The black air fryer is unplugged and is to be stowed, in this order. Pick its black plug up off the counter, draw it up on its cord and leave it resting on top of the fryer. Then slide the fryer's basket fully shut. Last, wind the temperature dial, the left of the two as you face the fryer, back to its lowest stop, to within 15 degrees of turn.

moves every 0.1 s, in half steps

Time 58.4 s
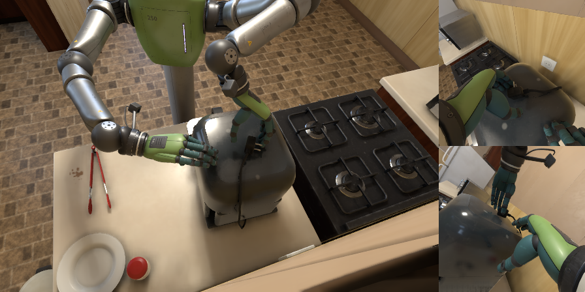C559 R494645325564577493576436492096t515488623i521605625m504606625r488607622l472603603e399635396 L530634335490592461400491505061t515491625i521415625m504416625r487415622l472413609e563586419

hold
hold
L502498500
hold
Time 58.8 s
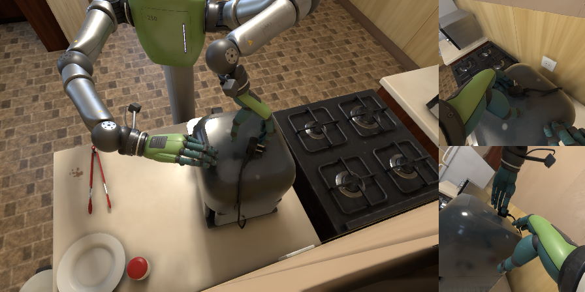C559 R494645325564577493576436492096t515488623i521605625m504606625r488607622l472603603e399635396 L530633335490592461400491505061t515491625i521415625m504416625r487415622l472413609e563586419

L502498502
hold
L502498500
hold
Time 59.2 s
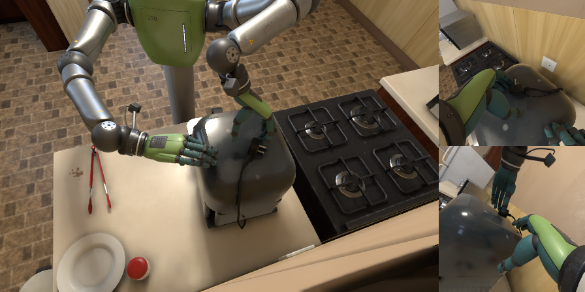C559 R494645325564577493576436492096t515488623i521605625m504606625r488607622l472603603e399635396 L530633335490592461400491505061t515491625i521415625m504416625r487415622l472413609e563586419

L502498500
hold
hold
hold
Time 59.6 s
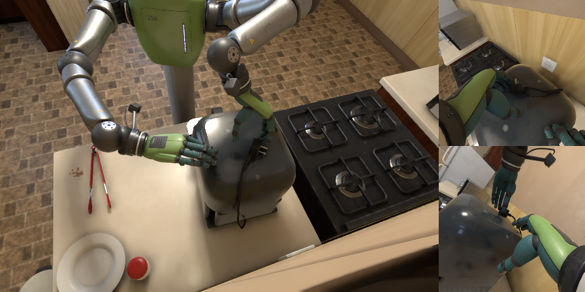C559 R494645325564577493576436492096t515488623i521605625m504606625r488607622l472603603e399635396 L531633335490592461400491504061t515491625i521415625m504416625r487415622l472413609e563586419

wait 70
L502500500
L504500499
L508500499
L510500499
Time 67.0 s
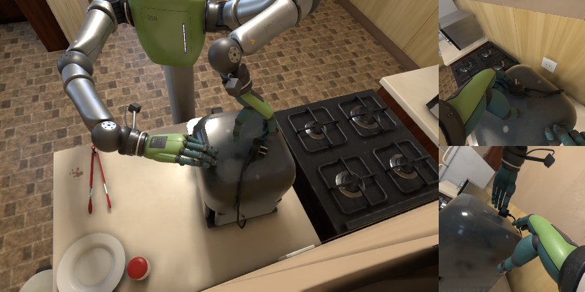C559 R494645325564577493576436492096t515488623i521605625m504606625r488607622l472603603e399635396 L531633335490592461400491504061t515491625i521415625m504416625r487415622l472413609e564586420

L510498499
L508498499
L506500499
L506500497
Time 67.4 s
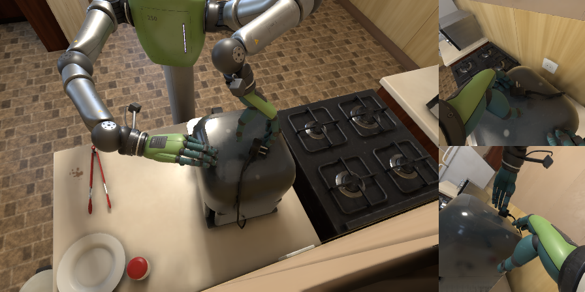C559 R494645325564577493576436492096t515488623i521605625m504606625r488607622l472603603e399635396 L533633334490592461400491505061t515491625i521415625m504416625r487415622l472413609e565586420

hold
hold
hold
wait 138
R495498507498502500500t500504502i500499501m500499500r500499500l500499501 L505494503
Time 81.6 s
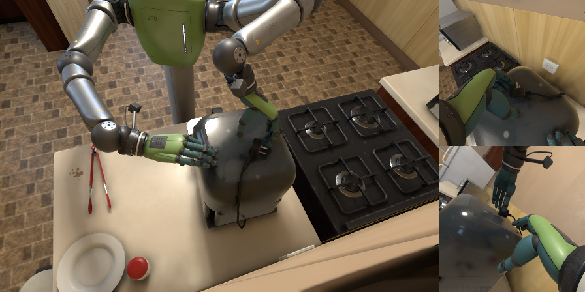C559 R494645325564577493576436492096t515488623i521605625m504606625r488607622l472603603e399635396 L534633334490592461400491505061t515491625i521415625m504416625r487415622l472413609e565586420

R486494516498504498500t500513502i500493501m500494500r500493500l500494503 L509484507e511502507
R475490534495506495500t500517502i500488501m500489500r500489500l500491504 L518472516
R465488549493508493500t500513500i500487500m500488500r500489500 L531464520
R453484567489510492500t500509500i500489500m500488500r500489500l500494503 L550460527
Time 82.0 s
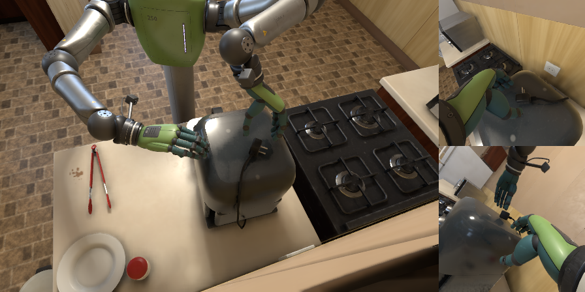C559 R489643332566574487574433490074t515504625i521592626m504595625r488596622l472594607e384636398 L538627337490592461400491505061t515491625i521415625m504416625r487415622l472413609e568586424

R449486580488512490500t500503500i500490500m500488500r500489500l500491502 L567460533
R454494591488514488500t500505500i500495500m500494500r500490500l500491502 L572460534500500498500
R464502600486514486500i500496500m500495500r500496500 L572460534
R482516600486514488500m500497500r500497500 L559464530
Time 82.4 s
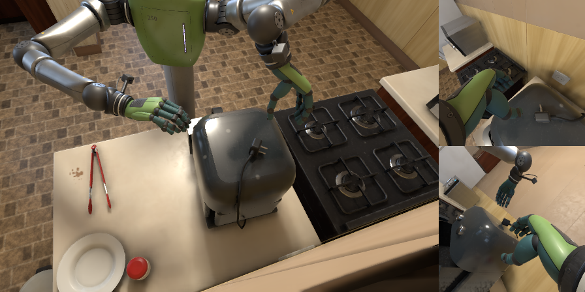C559 R479641350570566472566426490059t515510625i521583626m504585626r488584622l472585609e359637409 L553618344490592461400492505061t515491625i521415625m504416625r487415622l472413609e578587434

R496532602486514488500i500498500m500499500 L548468523500500500500
R510542596488512488500t501511499i500493499m500496499 L530478514
R515548591488512490500t500503500i500498500m500498500 L517488508
R521550590488512490500t500498500i500502500m500499500 L509494505
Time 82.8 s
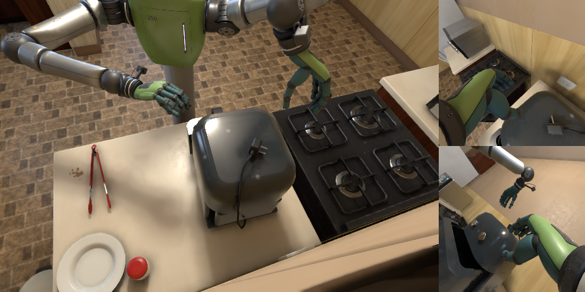C559 R480650371571556459558419491047t516517624i521578625m504581625r488583622l472584610e350635415 L560613348490592461400491505061t515491625i521415625m504416625r487415622l472413609e581588439

R523552590488512490500m500501500e511516490
R523554588490512489500e522532483
R523554588488512490500e531552479
R524554585488512490500e543572478
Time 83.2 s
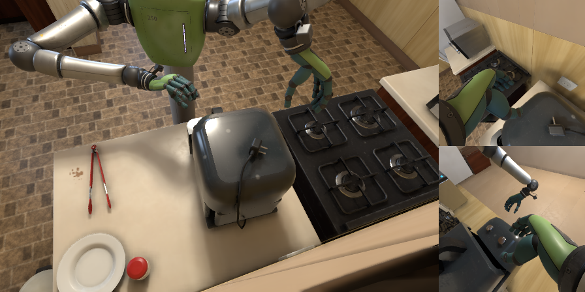C559 R485661390571546447551414493055t515512625i521582625m504582625r488582622l472584610e355642412 L561613348490592461400492505061t515491625i521415625m504416625r487415622l472413609e581588439

R528556585488514490500e555590478
R534556580488514490500e570604482
R541558575488514490500e583614490
R555558557488514490500e595612501
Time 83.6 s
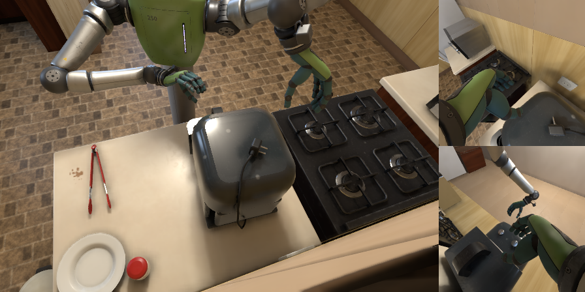C559 R492672408568535436543410496055t515512625i521582625m504582625r488582622l472584610e370665408 L561613348490592461400492505061t515491625i521415625m504416625r487415622l472413609e581588439

R567558543488514490500e602604510
R564548527491512491500e593582513
R557538514493510493500e575556514
R541526506495506495500
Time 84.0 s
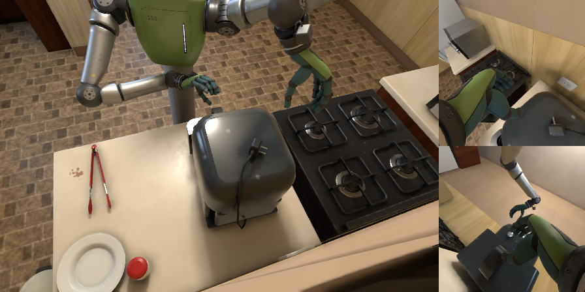C559 R506683414564525427536407499055t515512625i521582625m504582625r488582622l472584610e390683411 L560613348490592461400492505061t515491625i521415625m504416625r487415622l472413609e581588439

R525514503497504496500
R510506501
hold
R500500500
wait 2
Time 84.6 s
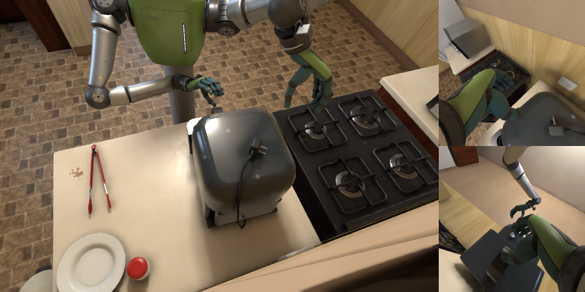C559 R509685415563523426535406500055t515512625i521582625m504582625r488582622l472584610e394686412 L561613348490592461400492505061t515491625i521415625m504416625r487415622l472413609e581588439

R501500494
R504500483
R508498469
R512498458e500480486
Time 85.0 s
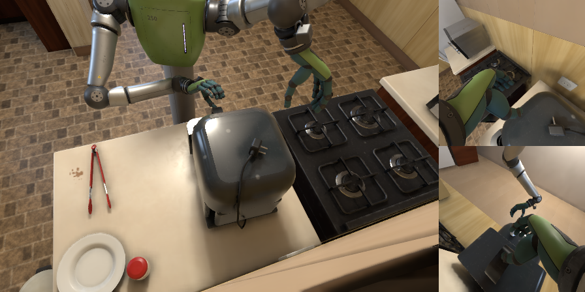C559 R510684410563524426535406500055t515512625i521582625m504582625r488582622l472584610e393685411 L561613348490592461400492505061t515491625i521415625m504416625r487415622l472413609e581588439

R515498451e502476484
R516498445e502478486
R514498445e502480488
R513498450t499501500
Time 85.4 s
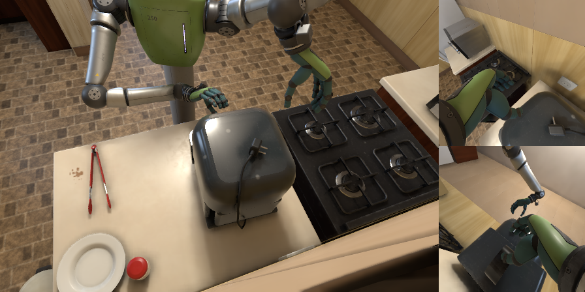C559 R514684398563524426535406500056t516511625i521582625m504582625r488582622l472584610e394680408 L561613348490592461400492505061t515491625i521415625m504416625r487415622l472413609e581588439

R512496458
R510498468t499502500
R507500477
R504500483
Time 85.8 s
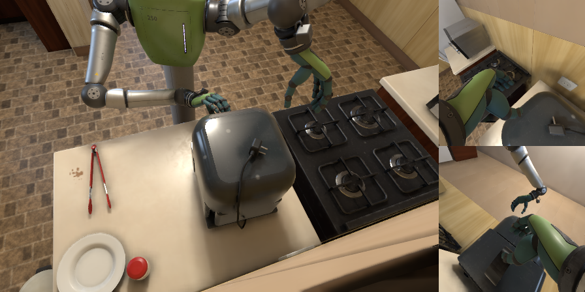C559 R516684392563524426535406500055t515512625i521582625m504582625r488582622l472584610e395679407 L561613348490592461400492505061t515491625i521415625m504416625r487415622l472413609e581588439

hold
hold
Rt500500499
hold
R502498500t500502500i500498500m500498500r500497500l500498500
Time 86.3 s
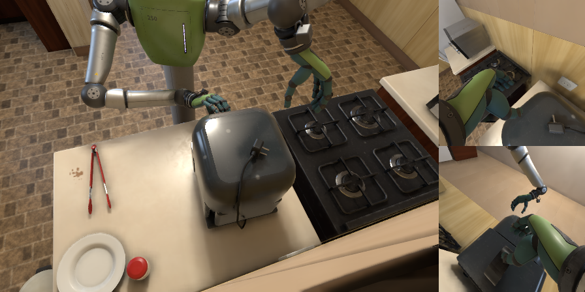C559 R516684391563524426535406500055t515512624i521582625m504582625r488582622l472584610e395679407 L561613348490592461400492505061t515491625i521415625m504416625r487415622l472413609e581588439

R503492504t500508500i500496500
R503482510497504496500t501519498i500490499m500495499
R509466519497510492500t502529494i499485498m500492499e526506500
R516452524499514490500t499494500i500503500m500500501e543510502 L500500500
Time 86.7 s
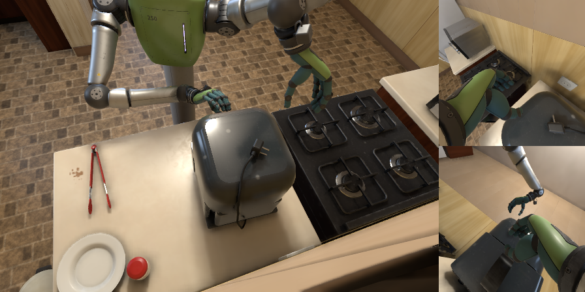C559 R517678394560520423531405499023t517534621i521569624m504575624r488580622l472582610e397679407 L560613348490592461400492505061t515491625i521415625m504416625r487415622l472413609e581588439

R522444515498520486500t499484502m500503501e556520508
R527446502495526482500e566540525
R526458486495528480500t500493501e566554537
R524470472495528479500e565554543
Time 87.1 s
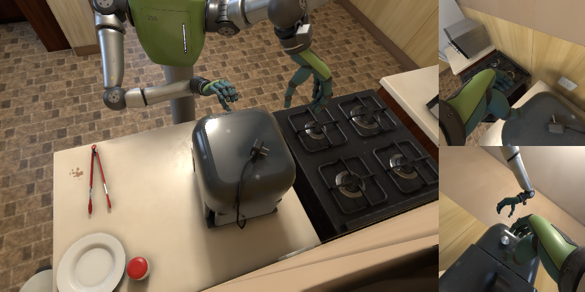C559 R522667392546511412518402498049t515515624i521579625m504579625r488580622l472582610e410687411 L560613348490592461400492505061t515491625i521415625m504416625r487415622l472413609e581588439

R523478462495528479500e567544543
R523482460495528480500e566516525
R519486465496524484500e560496512
R514488472496520486500
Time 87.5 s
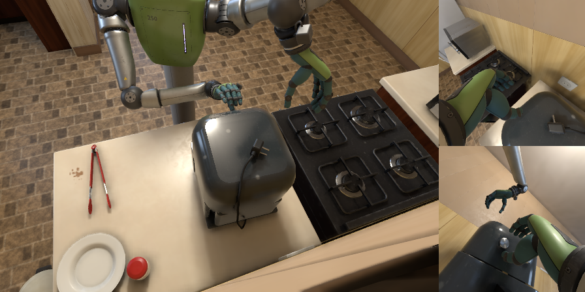C559 R526663384529502404504400499050t515514624i521579625m504579625r488580622l472582610e425692417 L561613348490592461400492505061t515491625i521415625m504416625r487415622l472413609e581588439

R510494482499514490500
R507496489499508494500
R503498493
hold
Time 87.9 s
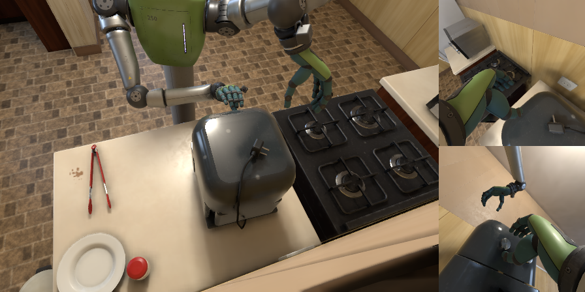C559 R527662382524500403500400500050t515514624i521579625m504579625r488580622l472582610e430691419 L560613348490592461400492505061t515491625i521415625m504416625r487415622l472413609e581588439

hold
R503502493t500503500i500498500m500497500r500497500l500499500
R504504485t500506500i500495500m500495500r500495500l500496500
R504504483m500495500r500495500e503488492
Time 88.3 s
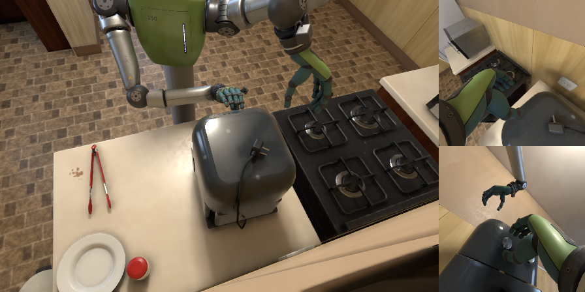C559 R528663380524500403500400500043t515518624i521576625m504575625r488576622l472580610e430691419 L560613348490592461400492505061t515491625i521415625m504416625r487415622l472413609e581588439

R504504485t500504500i500496500m500495500r500494500l500496500e504484487
R505502489t500504500i500496500m500495500r500494500l500496500
Rt500504500i500496500m500495500r500494500
R500500498t500504500i500496500m500495500r500494500l500496500
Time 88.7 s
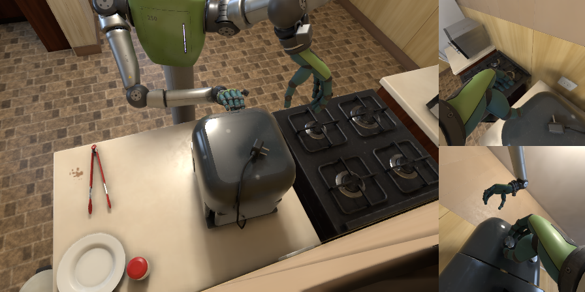C559 R528663378524500403500400500032t515523624i521571625m504569625r488569622l472575610e431689417 L560613348490592461400492505061t515491625i521415625m504416625r487415622l472413609e581588439

R500500498t500504500i500496500m500495500r500494500l500496500
Rt500504500i500496500m500495500r500494500l500496500
R500500498t500504500i500496500m500495500r500494500l500495500
Rt500505500i500496500m500500499r500494500l500495500
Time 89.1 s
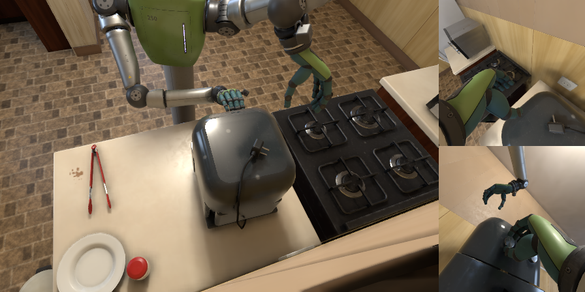C559 R528663378524500403500400500025t515526625i521567625m504565626r488561622l472569610e431689417 L560613348490592461400492505061t515491625i521415625m504416625r487415622l472413609e581588439

Rt500510498i500496499m500497499r500500499l500493500
Rt501520493i499491497m501494497
Rt502520493
R500500498498500502500t501518494
